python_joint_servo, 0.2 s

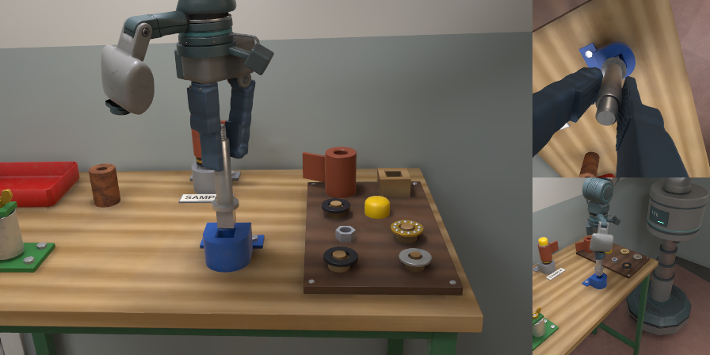R joints -17 62 56 0 61 42, 731 210 139, 0 0 -100, 43 90 0, 21. Torso joints 330. Camera 424 831 399, 33 -86 -39, -94 -34 -5
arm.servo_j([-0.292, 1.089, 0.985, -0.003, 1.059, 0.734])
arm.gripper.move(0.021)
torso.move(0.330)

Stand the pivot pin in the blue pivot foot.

arm.servo_j([-0.297, 1.090, 0.977, -0.004, 1.066, 0.739])
arm.gripper.move(0.000)
